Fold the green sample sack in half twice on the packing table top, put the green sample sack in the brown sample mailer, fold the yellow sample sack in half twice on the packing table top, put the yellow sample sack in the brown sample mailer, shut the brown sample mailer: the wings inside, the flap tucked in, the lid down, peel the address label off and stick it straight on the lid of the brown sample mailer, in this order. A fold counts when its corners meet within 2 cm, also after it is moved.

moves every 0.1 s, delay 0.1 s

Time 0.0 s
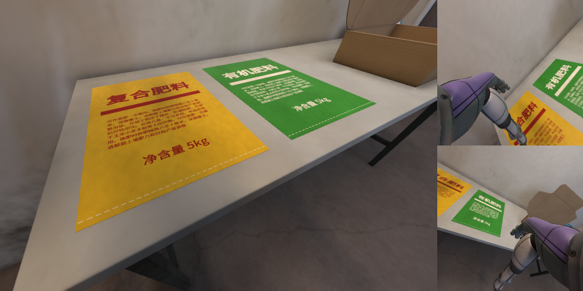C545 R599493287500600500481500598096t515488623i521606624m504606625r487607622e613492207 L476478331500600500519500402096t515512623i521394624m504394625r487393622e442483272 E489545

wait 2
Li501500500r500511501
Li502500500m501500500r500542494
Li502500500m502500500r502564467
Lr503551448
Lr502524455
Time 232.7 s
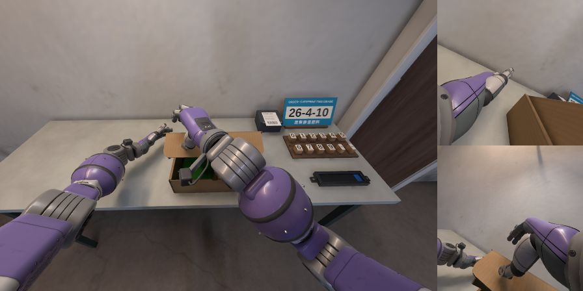C546 R474573331451572549475435572059t515510624i524584626m506583625r490540566e557602265 L446628377591537516517500402006t560400577i524387613m504371618r484373610e420584279 E500546

Lm500522492r502528493
Lt501501501m500509496
Lr500504498
L501500500
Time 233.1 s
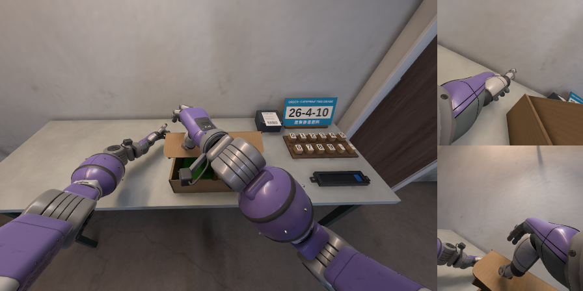C546 R474573331451572549475435572059t515510624i524584626m506583625r490540566e557602265 L446628377591537516517500402000t564404579i523419605m505415612r487419607e420584279 E500546

R500501499e504499502 L505500502
Re506498503 L511501504
R501502499 L520502507
R501503499500501500500 L527503509500501500500
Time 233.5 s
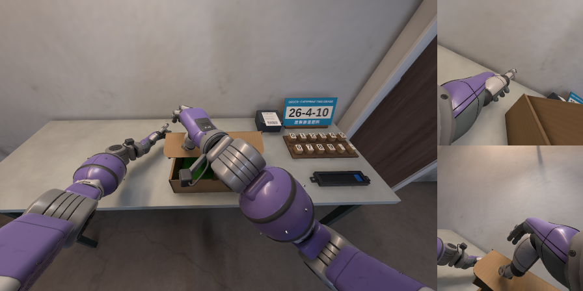C546 R474573331451572549475435572059t515510624i524584626m506583625r490540566e558602266 L448628378591537516517500402000t564404580i523419605m505416611r487421606e421585279 E500546

R501505500 L529502507
R500506502 L527500503
R500509502501499499500 L522501499
R499512501502497498500 L518500498
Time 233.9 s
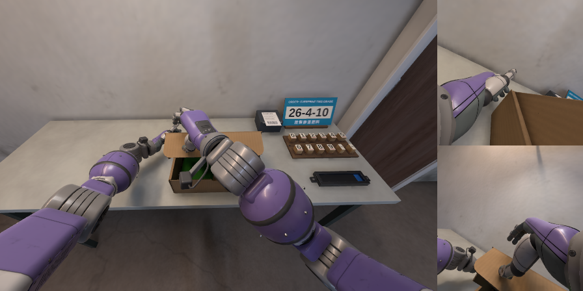C546 R474575331451572549475435572059t515510624i524584626m506583625r490540566e558602265 L460629380592537515516500401000t564404580i523419605m505416611r487421606e427585281 E500546

R499517500503496497500 L511500497
R498520499504494496500 L506500497
R497522499504493495500t500499501 L502500498
R497522499505493495500
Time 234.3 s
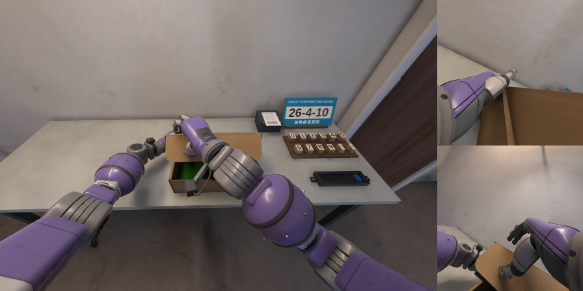C546 R474581331452572549468433567057t515511624i524584626m506583625r490540566e563603263 L465629379591537515517500401000t564404580i523419605m505416611r487421606e427588279 E500546

R498522500505493495500 L500501499
R498522502505492495500t499499500
R497522504505492495500
R497520504505492495500 Lr500501500
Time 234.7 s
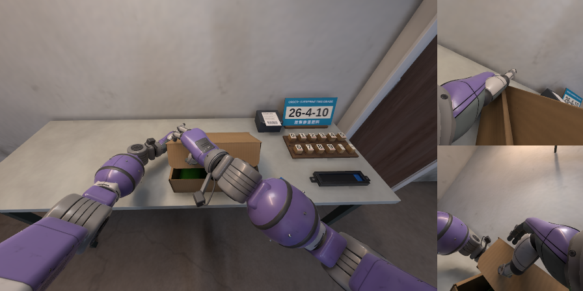C546 R473591330452573549456432558058t517510625i524584626m506583625r490540566e569601262 L466629379591537515517500401000t564404580i523419605m505416611r486421606e427589278 E500546

R498516504505493496500t498500500
R499511504504495497500t497500500
R500507503 Lr501502499
Rm500499500
